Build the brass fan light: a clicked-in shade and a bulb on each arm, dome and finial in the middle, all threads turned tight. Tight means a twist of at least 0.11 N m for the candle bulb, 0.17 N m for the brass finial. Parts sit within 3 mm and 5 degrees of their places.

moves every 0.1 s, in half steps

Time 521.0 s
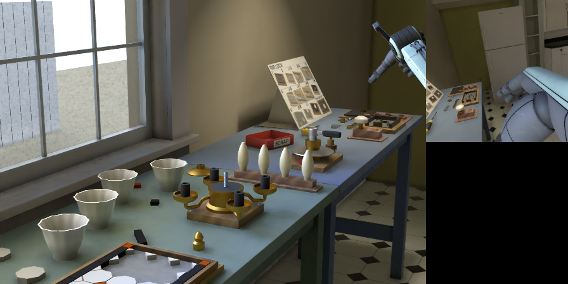C514 R631559735471565570581478554115t519487648i527625649m505626650r484626645e649568601

hold
B504500505
B513500517
B524501532
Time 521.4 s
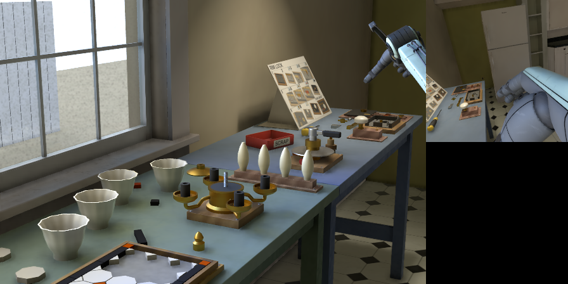C514 R625559734468565569579478557115t519487648i527625649m505626650r484626645e647568601

B533501543
R488502499 B537502547
R494500498 B536501546
B529501537
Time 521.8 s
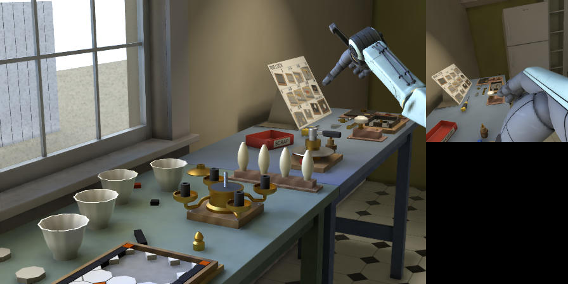C514 R591560727459565564571478567115t519487648i527625649m505626650r484626645e634568599

B518501524
hold
R508500503
hold
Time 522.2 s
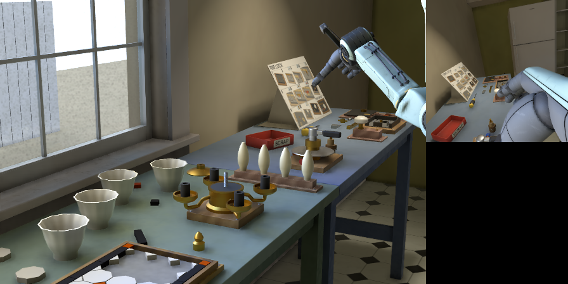C514 R586559725457565563569478569115t519487648i527625649m505626650r484626645e630568598

hold
R497500498
hold
hold
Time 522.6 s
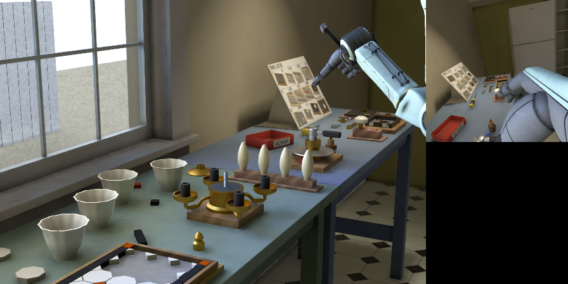C514 R586560725457565563569478569115t519487648i527625649m505626650r484626645e630568598

hold
hold
Ri501500500r500496501
Ri502500500m501500500r500473499
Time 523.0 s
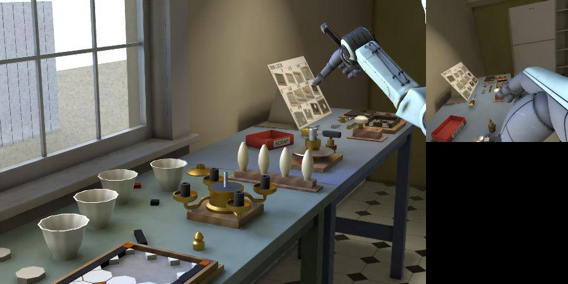C514 R586560725457565563569478569115t519487648i528625649m505626650r484622646e630568598

Ri503500500m502500500r501433476
Rm503500500r502432446
Rr503460441
Rr502490462
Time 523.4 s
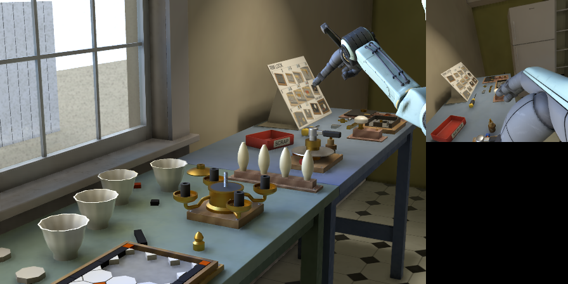C514 R586560725457565563569478569115t519487647i530625649m508626650r486548588e630568598

Rr501501487
Rr500500496
R492500502500498500500t500502501i500495501m500498500
R463504509500490500500t500506501i500492501m500494500
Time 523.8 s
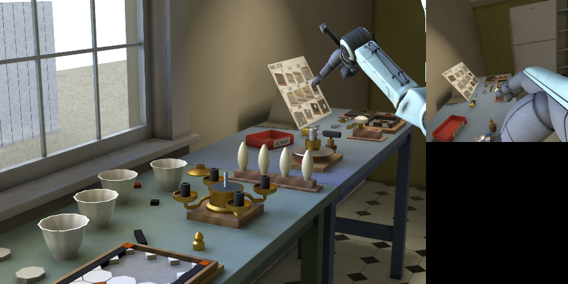C514 R584560726456565562567478570115t520488648i530621650m508624650r486548580e630568598

R431510517497480498500t500509501i500490500m500491500
R411516522489474491500t500511501i500490500m500490500
R402520524484474485500i500490500m500490500
R402520524481474482500t500506500i500490500m500489500
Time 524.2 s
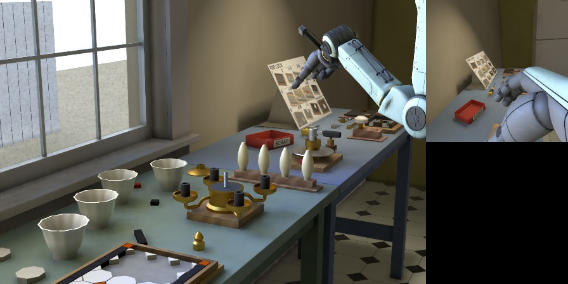C514 R564564730452573548552480583089t520501651i530607650m508611650r486548580e623569610

R402520524482472481500t500503498i500490500m500489500
R402518524483472479500t500503498i500490500m500489500
R402520521483472479500t500506500i500490500m500490500
R401520523486472478500t500509500i500489500m500490500
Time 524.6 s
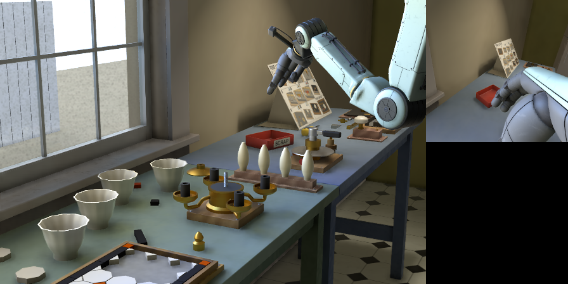C514 R543569734457586528530485594070t520506649i530594650m508597650r486548580e611567627

R401520523487474477500t500510500i500490500m500490500
R401520523487474477500t500511500i500495500m500494500
R401520523489474476500t500511500i500497500m500495500
R401520523489472476500t500511500m500496500
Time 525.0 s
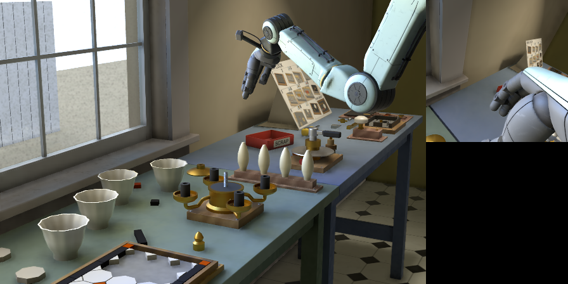C514 R522574739470595512509490599048t520520649i530586650m508588650r486548580e595560641

R402520521492474476500t500505499i500496499m500496499r500500499
R405520521494476477500t500499500i500499500m500499500
R409520518496476478500t500501500
R418518518497478479500t500506500i500498500m500498500
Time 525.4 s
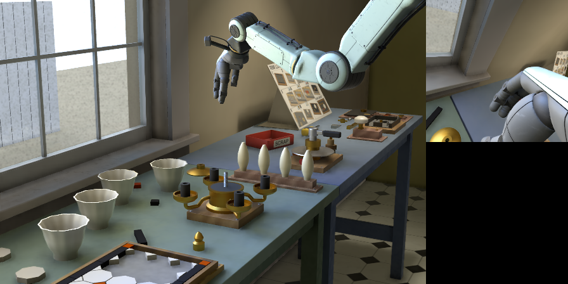C514 R502579743486599502489496599043t520524649i530585650m508586650r486548579e579548653

R427516516498480482500t501521496i499490498m500490497r500501497
R433516513498482484500t500501500i500501500m500500501r500500501
R442516512500484486500t499495501m500503501r500500501
R456516509501488488500t499491502i501506501m500505501
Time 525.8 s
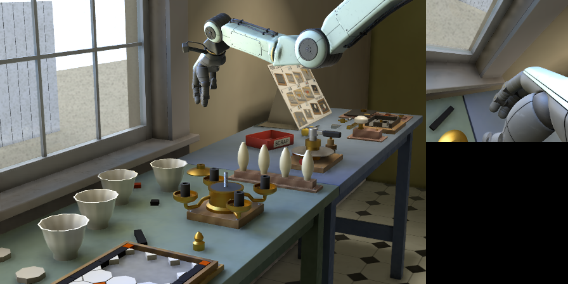C514 R488583746499600499476500597037t519528648i530584650m508585650r486548579e566535660

R479510506
R496502502
R503498499502500501500
hold
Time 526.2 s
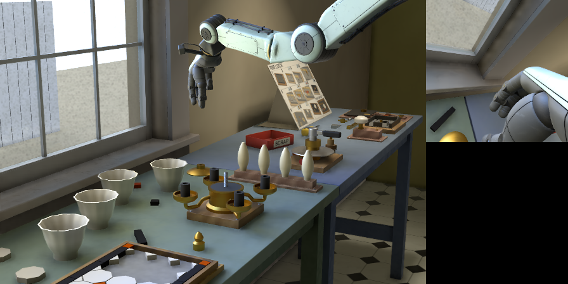C514 R487583746500600500474500597040t519526649i531585650m508585650r486548579e564531662

R500504500
R500510500e500510500
R500522500e501524498
R500534500e500536500
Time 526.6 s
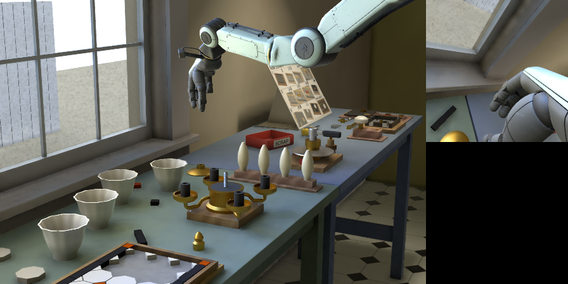C514 R487586746500600500474500597040t519526649i531585650m508585650r486548579e564534662

R500544500e500542500
R500552500e501544498
R500550500e501544498
R500546500e501544498
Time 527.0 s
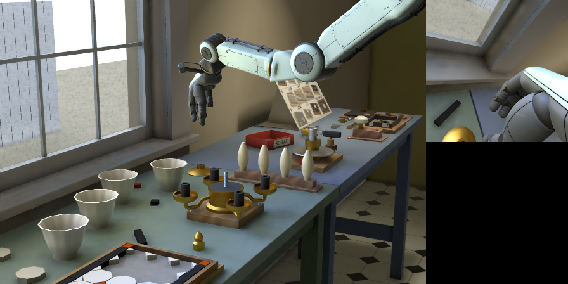C514 R487598746500600500474500597040t519526649i531585650m508585650r486548579e564543662

R500542500e500544500
R500544500e500544500
R500542500e500544500
R500542500e501544498
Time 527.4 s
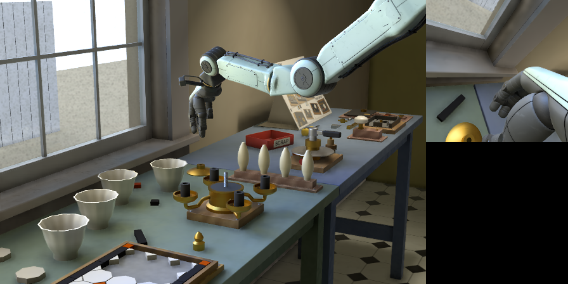C514 R487608746500600500474500597040t519526649i531585650m508585650r486548579e564553662

R501542498e501544498
R501542498e501542498
R500538500e500540500
R500538500e500540500
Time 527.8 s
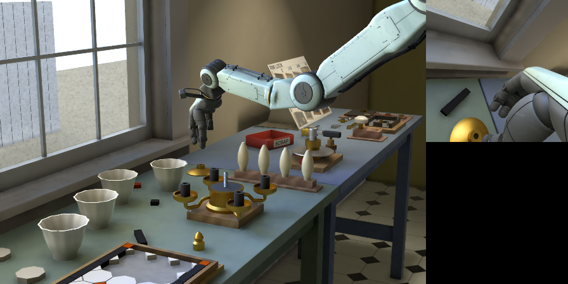C514 R487617746500600500474500597040t519526649i531585650m508585650r486548579e564562662

R500534500e500540500
R500524500e500536500
hold
hold
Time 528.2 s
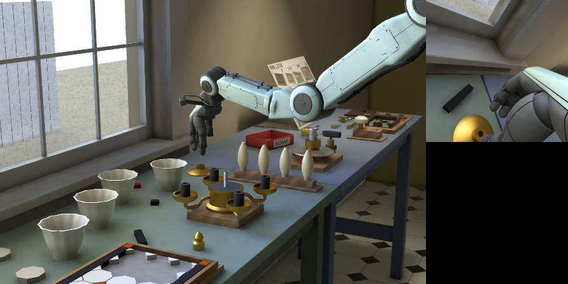C514 R487621746500600500474500597040t519526649i531585650m508585650r486548579e564569662

hold
R501504498
hold
hold
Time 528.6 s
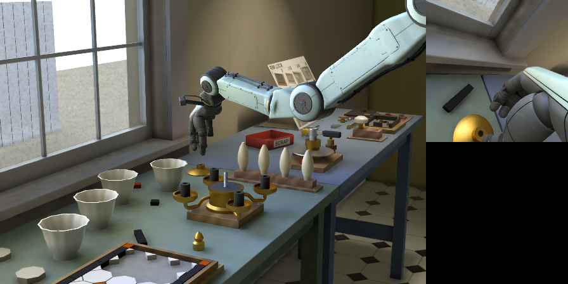C514 R487621746500600500474500597040t519526649i531585650m508585650r486548579e564569662

R502518497
R506538492
R504548493
R502546497
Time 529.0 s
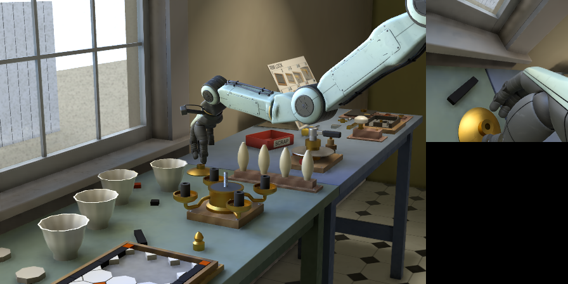C514 R488629745500600500474500597040t519526649i531585650m508585650r486548579e565570661

R500538500
R500528500
R500514500
hold
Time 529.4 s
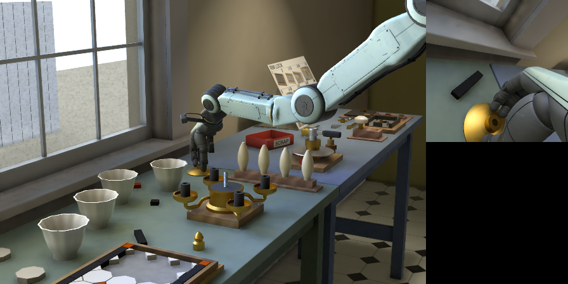C514 R488634745500600500474500597040t519526649i531585650m508585650r486548579e565570661

hold
hold
R500502500t500505500i500497500m500497500
Rt500508500i500493500m500494500
R500502500t500510500i500490500m500491500
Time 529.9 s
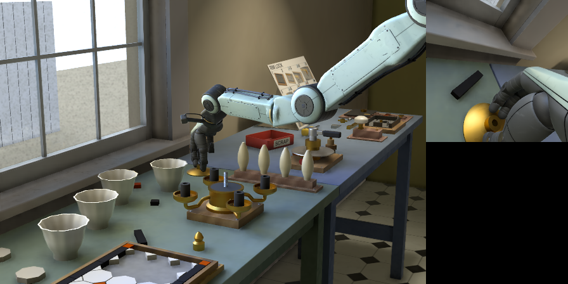C514 R488634745500600500474500597030t519531649i531580650m508581650r486548579e565570661

Rt500511500i500489500m500490500
Rt500505500i500494500m500495500
Rt500500499i500495499m500495500
Rt501511497i499494498m500497499
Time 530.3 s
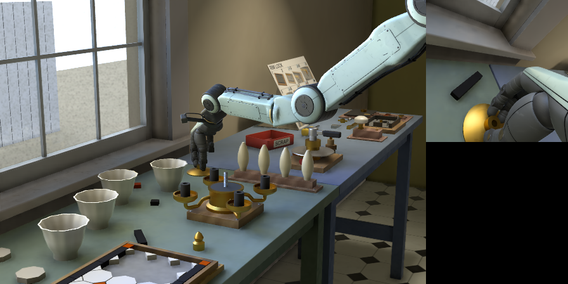C514 R488634745500600500474500597020t519534649i531573650m508574650r486548579e565570661

Rt503529490i498487495m499490495r500500497
Rt505543482i497481493m499483492r500500496
R501504498t506545480i496479491m499482491
R501494498t506542481r500500497
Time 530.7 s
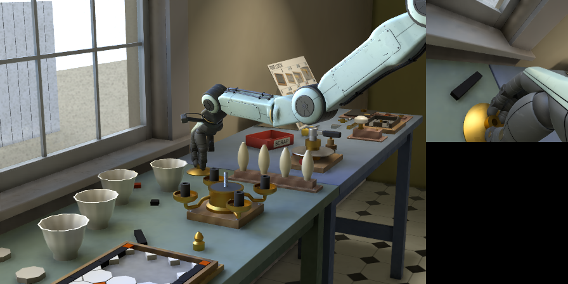C514 R488634745500600501474499597015t519538649i531572650m508573649r486548576e565571660

R501480498t506540482m499483492r500500497
R500456500t505537485i497480493m499485493r500500497
R500442500t504534487i497482494m499486494r500501497
R500458500t504531488i497483494m499487494r500501497
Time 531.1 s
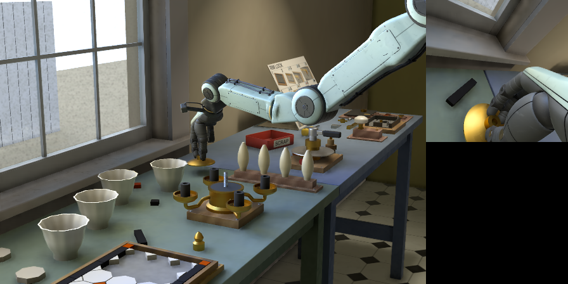C514 R488625745500600500474500597015t518539648i532573650m508573649r486549571e565571660

Rt504527491i497486495m500490496r500501497
Rt505523492i497488495m500491496r500501497
Rt505521493i497488496r500501498
R501496496500498500500t504518494i497490496m500492496r500502498
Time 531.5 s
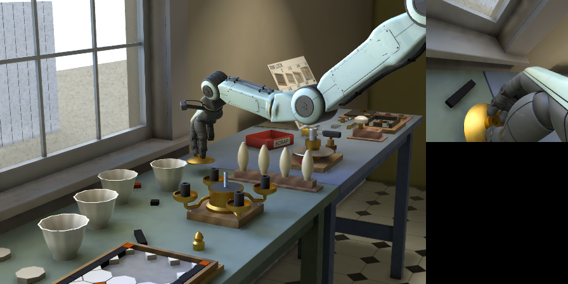C514 R488624745500600500474500597015t518539648i532573650m508573649r486551568e565571661

R505486470500494500500t504521493i497486495m500491496
R513476441502490501500t504525491i497484494m500489495
R517474420502486501500t505529490i496483494m500487495
R519474414500484500500t505529489i496482493
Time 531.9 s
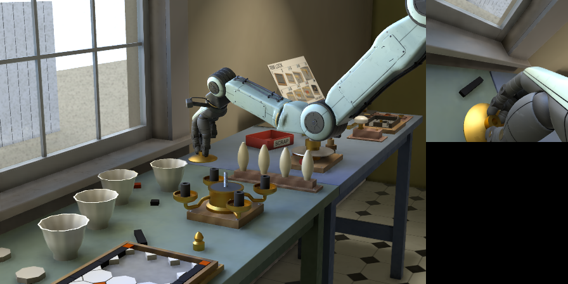C514 R490620734499600501467499595015t518539648i532573650m508573649r486552567e570580653

R519474407499484502500m499487494
R520474401499484502500
R521472396498482499500t505528490i496483494
R524472396498482499500
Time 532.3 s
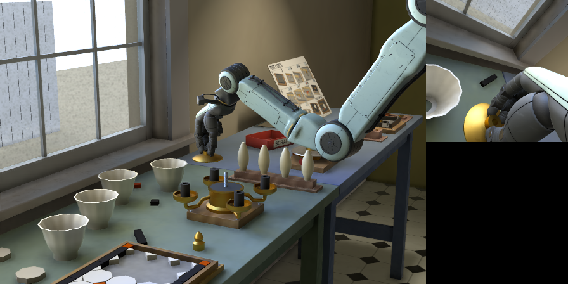C514 R495613710498600502454498589015t518539648i531573650m507573649r486552567e578590641

R524472396498482499500
R521472396497482501500m500489495
R521472396499482502500
R521472396500480500500t505527490
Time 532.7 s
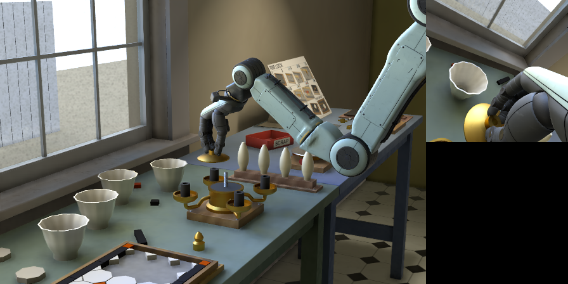C514 R499607687496600502443496582015t518539648i531573650m507573649r486552567e585597631

R521472396498480499500
R521472396497482501500
R521472396497482501500
R521472396498482499500
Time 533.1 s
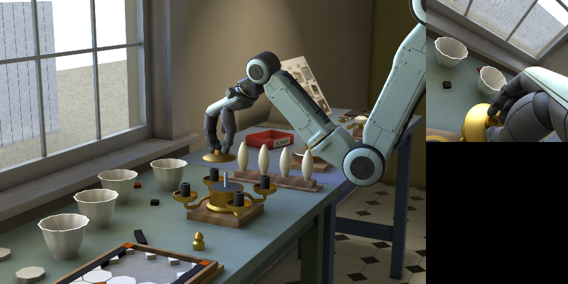C514 R504601665495600501432496573015t518539648i531573650m507573649r486552567e591600623

R521478396498482499500
R521488399498482499500
R516506422498486499500
R508526455497490501500
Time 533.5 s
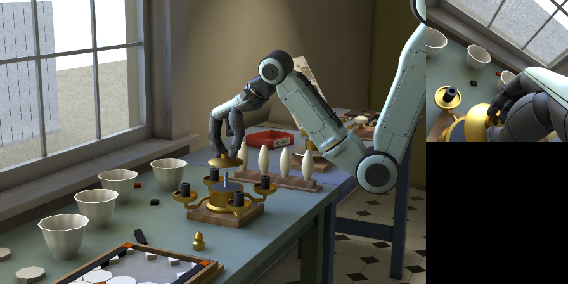C514 R507600646495600501424496565015t518539648i531573650m507573649r486552567e596603616

R503528481
R502514494498498499500
hold
hold
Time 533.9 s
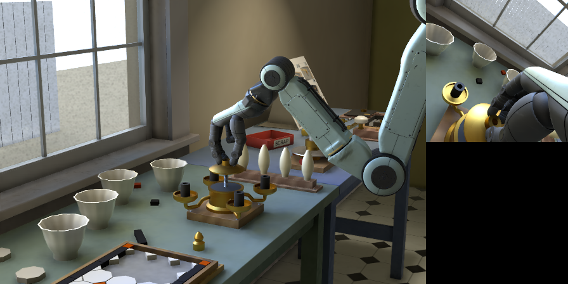C514 R508603645496600500423496564015t518539648i531573650m507573649r486552567e600603615

R498508499
R497518501
R497528501
R500534500499500502500
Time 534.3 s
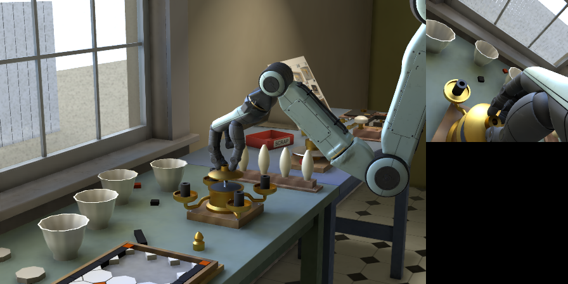C514 R507608645495600500423497564015t518539648i531573650m507573649r486552567e602604614

R501536498
R500532500
R500524500t505526491m500489496
R500516500
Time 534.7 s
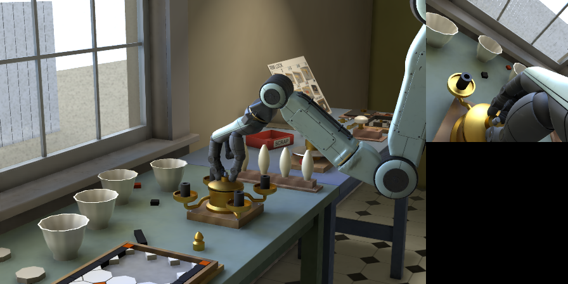C514 R507614644495600500423496564015t518539648i531573650m507573649r486552567e606605613

R500508500
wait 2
Rt505525492m500490496
Rt504519494i498487495m500493497
R500502500500498500500t501506499i499496499m500497499
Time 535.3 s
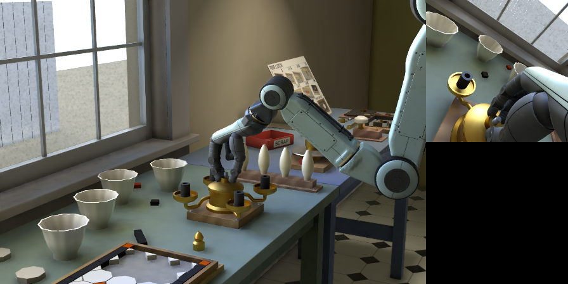C514 R507614644495600500423496564015t518538649i531573650m507573649r486552567e607605613

Rt500499500i500501500m500501500
R500502500500498500500
R500502500500496500500i500501500m500501500
R500500500500496500500t500500499m500501500
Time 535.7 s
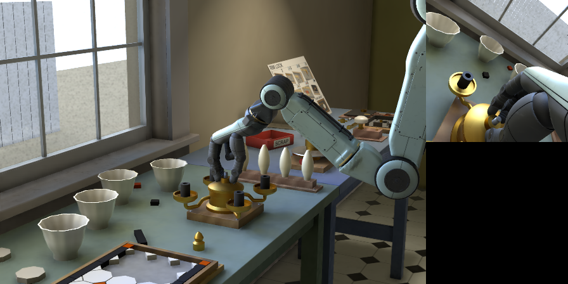C514 R507614644495600500421496562019t518536649i531575650m507574649r486552567e607605613

R500496500500494500500t500498500i499503500m500503500
R498470499500484500500t501493500i499507499m500508500r500498504
R498446492501472498500t501491500i500509499m501510500r500497507
R488454463501458498500t501494500i500506500m501506501r500497508
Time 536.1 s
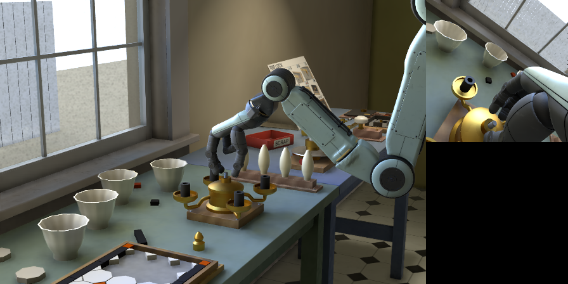C514 R507608644495600499414496552033t518530649i530582650m507582649r486550571e604604615

R479478433499448497500t501498500i500502500r500499507
R476500417499444497500r500500505
R475514414501442498500r500500503
R475520414500442500500t500501500r500500502
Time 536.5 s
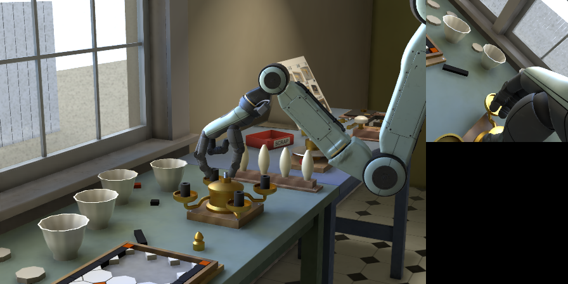C514 R502607627498600499401498513037t519528649i530584650m508584650r486549579e600604615

R475524414498442499500
R474526413498442499500
R474526413500442500500
R475526414500442500500
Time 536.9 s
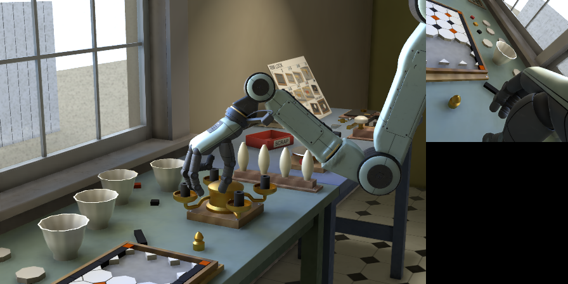C514 R497612609499600499405499469036t519529649i530584650m508584650r486549580e595602613

R477530415500442500500
R477536422500444500500
R480542432500450500500
R487544455498462499500
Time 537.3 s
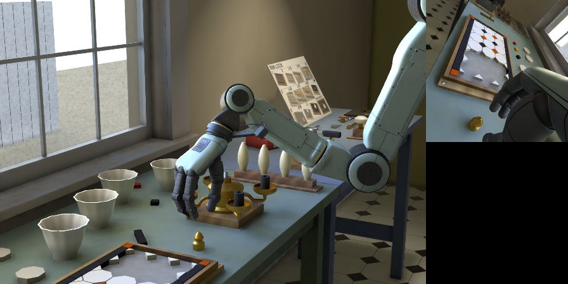C514 R492620592500600501426500433036t519529649i530584650m508584650r486549580e588600611

R496540478498474499500
R497524493499488502500
hold
hold
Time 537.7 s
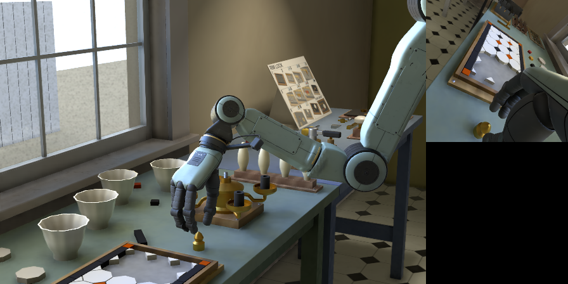C514 R491625589500600500434500425036t519529649i530584650m508584650r486549580e587600611

hold
R500520500
R500538500
R500544500
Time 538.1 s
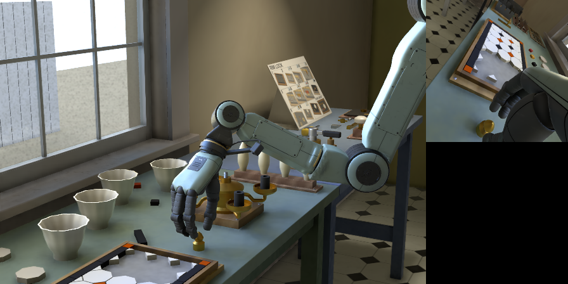C514 R491629589500600500434500425036t519529649i530584650m508584650r486549580e588600611

R500538500
R503532499
R502524501500500500500
R500512500
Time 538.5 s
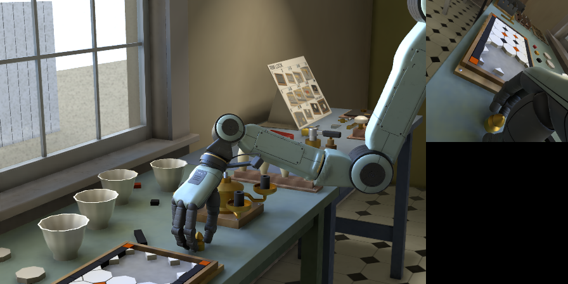C514 R491637589500600500434500425036t519529649i530584650m508584650r486549580e590601611

R500502500
hold
R500500500
Rt500501500i500499500m500497499
R500502500t500505500i500496500m500494499
